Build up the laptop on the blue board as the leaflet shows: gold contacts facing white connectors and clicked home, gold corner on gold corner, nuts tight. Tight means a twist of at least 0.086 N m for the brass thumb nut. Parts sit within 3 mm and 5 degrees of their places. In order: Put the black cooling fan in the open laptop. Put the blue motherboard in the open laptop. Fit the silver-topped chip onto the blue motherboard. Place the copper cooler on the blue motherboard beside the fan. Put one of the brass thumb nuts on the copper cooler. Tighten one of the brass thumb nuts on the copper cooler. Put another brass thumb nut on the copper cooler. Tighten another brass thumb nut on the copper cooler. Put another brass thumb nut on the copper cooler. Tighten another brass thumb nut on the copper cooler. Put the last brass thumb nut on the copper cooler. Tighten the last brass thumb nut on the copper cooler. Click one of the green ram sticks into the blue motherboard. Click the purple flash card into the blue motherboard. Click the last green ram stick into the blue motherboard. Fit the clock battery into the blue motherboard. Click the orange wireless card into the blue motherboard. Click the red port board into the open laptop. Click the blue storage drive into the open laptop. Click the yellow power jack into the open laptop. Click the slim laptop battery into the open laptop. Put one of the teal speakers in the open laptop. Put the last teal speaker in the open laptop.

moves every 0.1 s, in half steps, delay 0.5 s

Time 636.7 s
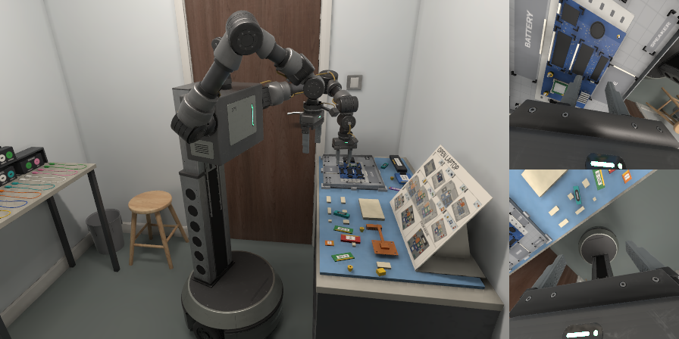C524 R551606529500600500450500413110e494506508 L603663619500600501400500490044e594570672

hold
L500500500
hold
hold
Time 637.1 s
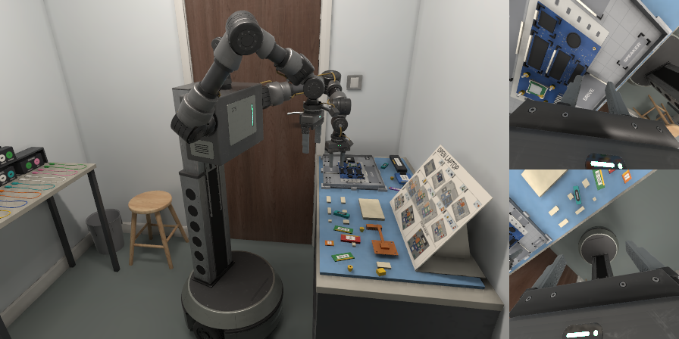C524 R551606529500600500450500413110e494506508 L595663613499600500402500481044e596570668

B500500494
B500500483
B500500470
R498500496 L500498496 B500500458
R497500495 L499498494 B500500447
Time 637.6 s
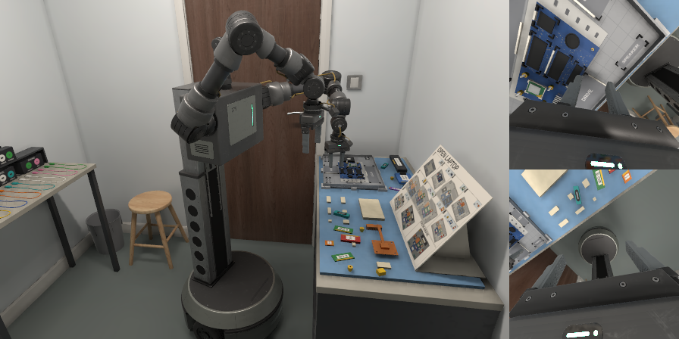C524 R551606529500600500450500413110e494506508 L595663613500600500402500481044e596570668

B500500437
B500500430
L499500498 B500500424
R499500498 B500500420
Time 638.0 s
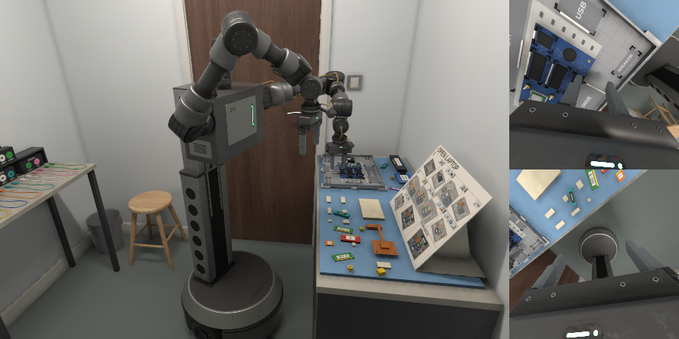C524 R546606523500600500444500417110e488506505 L596663603500600500401500488044e601570658

B500500419
B500500419
B500500420
B500500425
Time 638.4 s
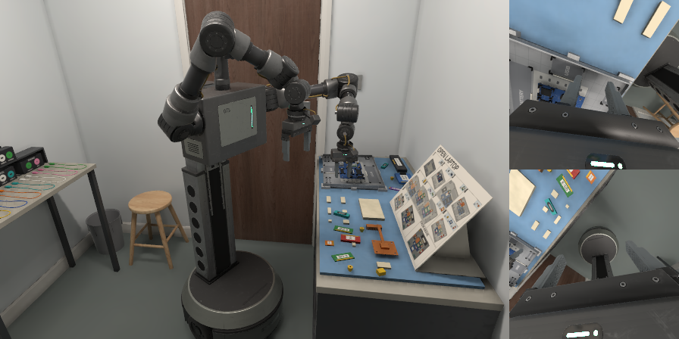C524 R532606509500600500431500428110e475506502 L596663579500600500400500505044e608570637

B500500431
B500500439
B500500447
B500500458
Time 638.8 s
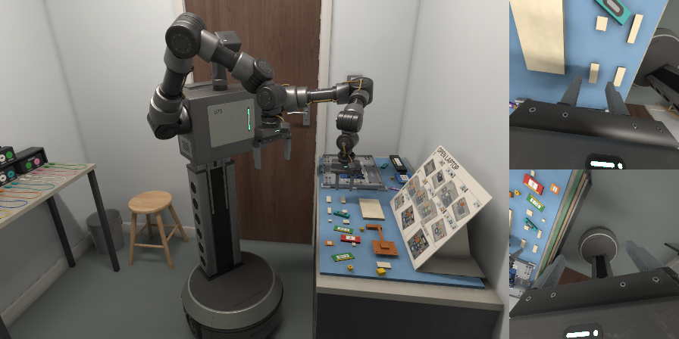C524 R507606492500600500415500448110e448506501 L587663544500600500405500531044e614570592

R501498503 L501500503 B500500469
B500500483
R503500503 L503500503 B502500494
R504500501 L503500503 B510500500
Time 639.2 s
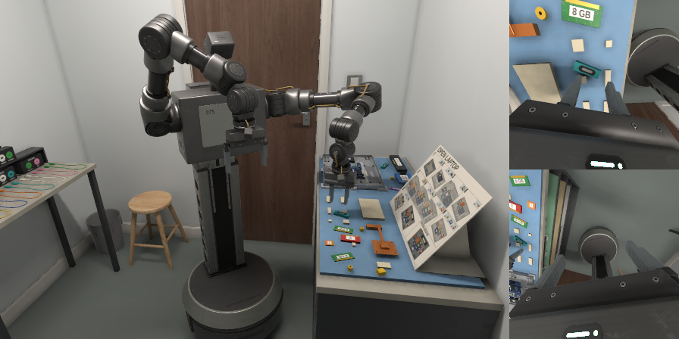C524 R488606484500600500407500464110e431506504 L575663521500600501412500547044e611570564

B522500500
B536500500
B548500500
B558500500
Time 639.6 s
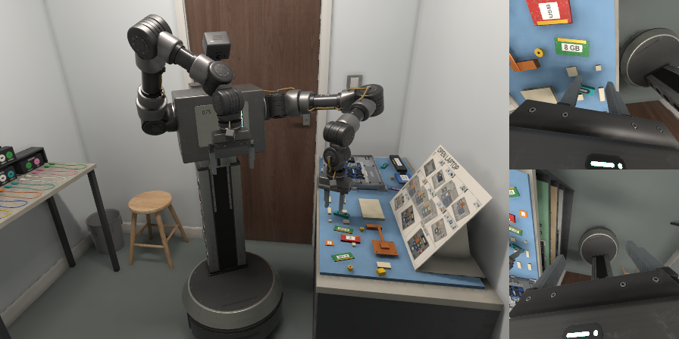C524 R481606483500600500405500470110e425506506 L571663514500600500415500553044e609570554

B563500499
R502500501 B566500499
B565500499
B563500499
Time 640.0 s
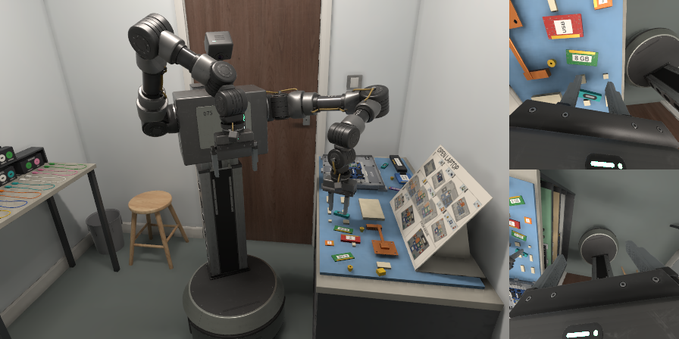C524 R484606474500600500405500470110e428506498 L574663505500600500415500553044e611570548

B556500499
B546500499
B534500500
B521500500
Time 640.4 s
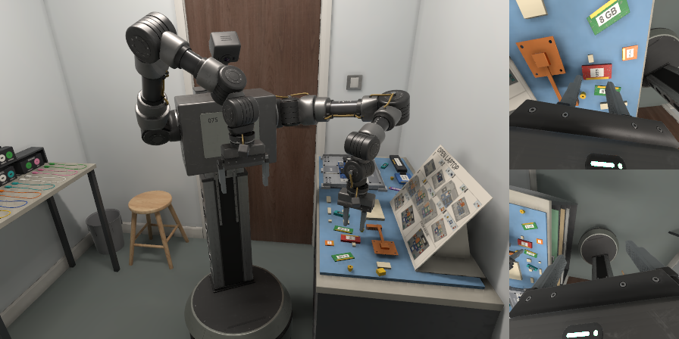C524 R492606448500600500405500470110e435506474 L582663480500600500415500553044e619570523

B509500502
L498496506 B501500514
B499500532
L502498505 B499500550
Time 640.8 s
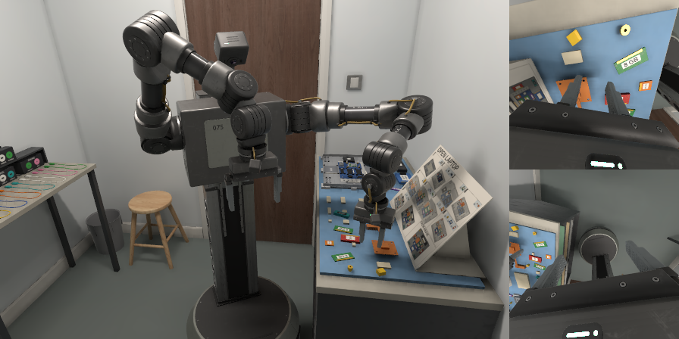C524 R499607426500600501404500470110e442506452 L588664458500600501415500553044e626570501

R506500500 B500500558
R506500501 B500500556
L500500500 B500500545
R496500500 B500500525
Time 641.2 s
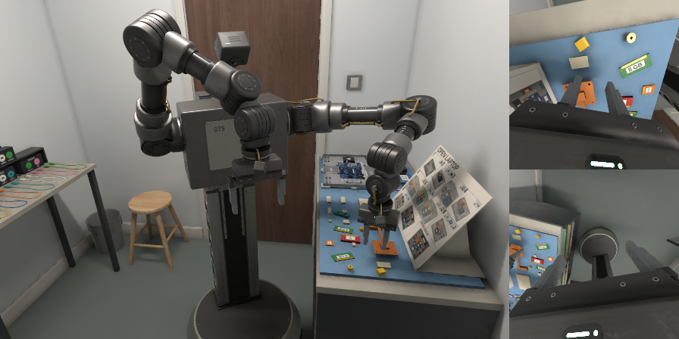C524 R502606424500600500405500468110e445506447 L591663458500600501414500551044e628570497

L495498497
R493502496
L499500495
R500500500
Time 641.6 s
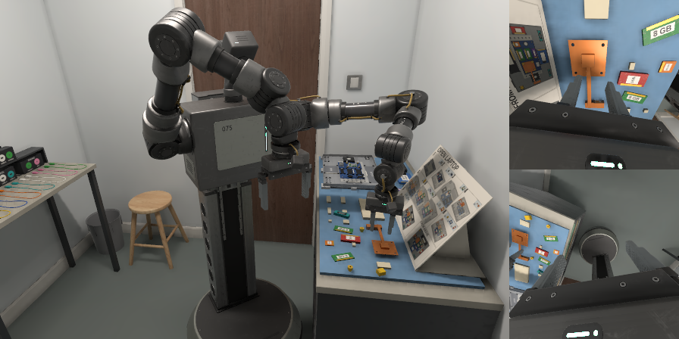C524 R521606431499600500412500453110e461506443 L603663479500600500407500536044e632570526

hold
hold
hold
hold
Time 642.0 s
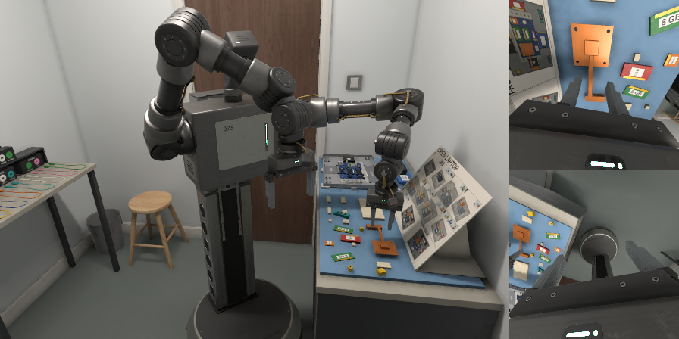C524 R522606431500600500413500451110e463506442 L603663480500600500406500535044e632570527

L500500488500496500497
L498502476500492500500
L497504458500484500500
L497506447500480500500
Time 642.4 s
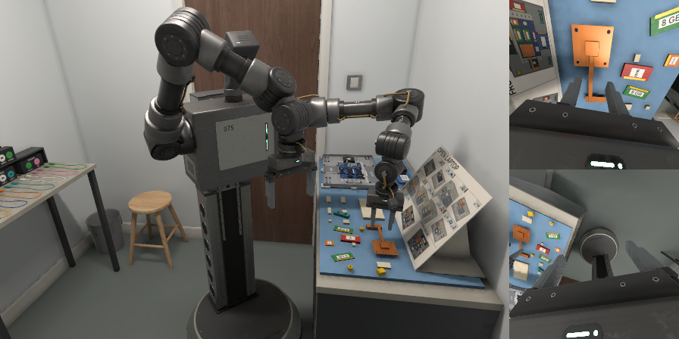C524 R522606431500600500413500452110e463506442 L603663480500600500406500535044e632570527

L497508447500480500500
L496508456500484500500
L498506473498490499500
L500506488
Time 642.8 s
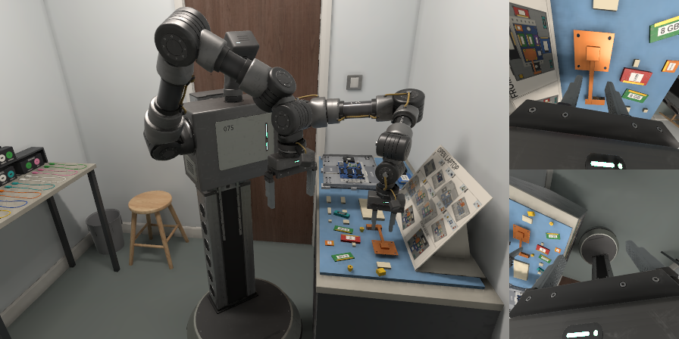C524 R522606431500600500413500452110e463506442 L603663476500600500404500529041e631571523

hold
L500502500
hold
hold
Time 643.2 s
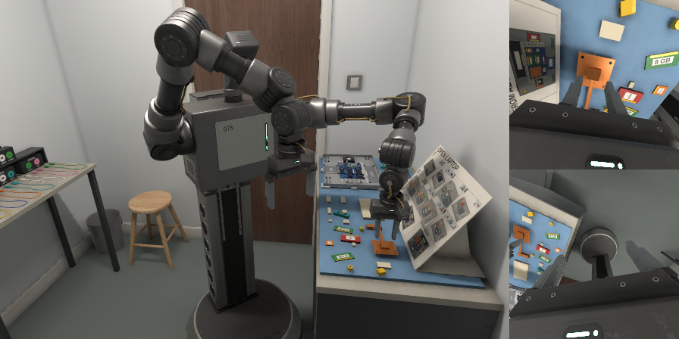C524 R522606431500600500413500452110e463506442 L603665467500600501402500518041e628572516

hold
L501516503500498500500
L501532503
L501538503
L500530500499500502500
L500518500
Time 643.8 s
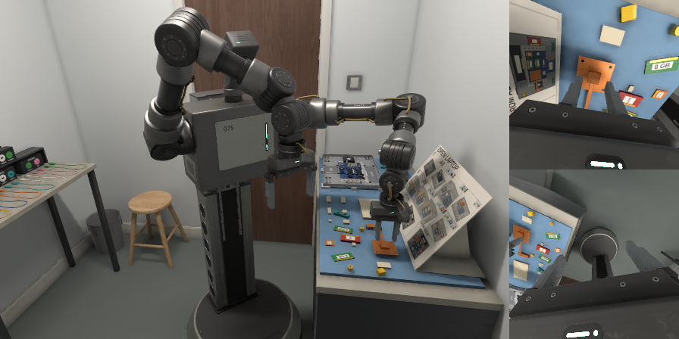C524 R522606431500600500413500452110e463506442 L603666467500600500402500518041e628572516

hold
L500502500
hold
hold
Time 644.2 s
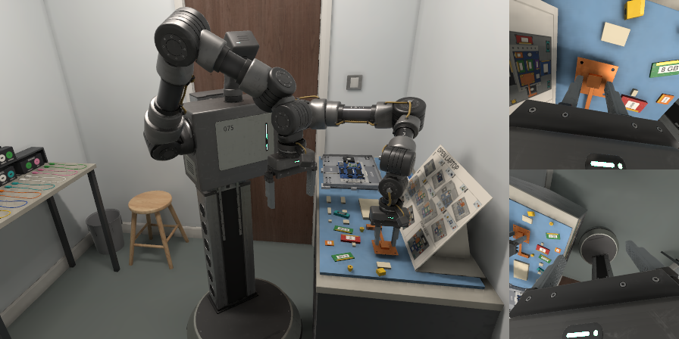C524 R522606431500600500413500452110e463506442 L603672467500600500402500517041e629576515

hold
hold
L500498500500500500478
hold
hold
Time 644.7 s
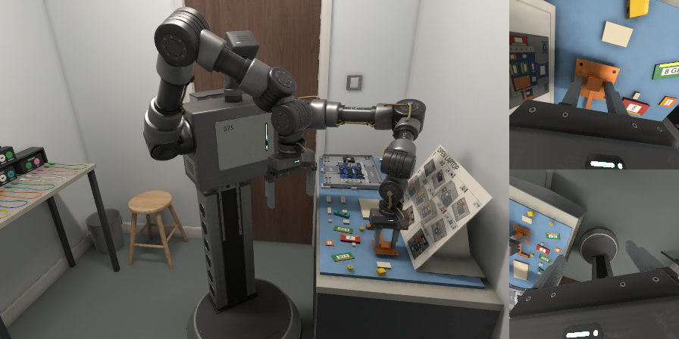C524 R522606431500600500413500452110e463506442 L603673467500600500401500517041e629577515

hold
hold
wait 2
L497500501500500500490
hold
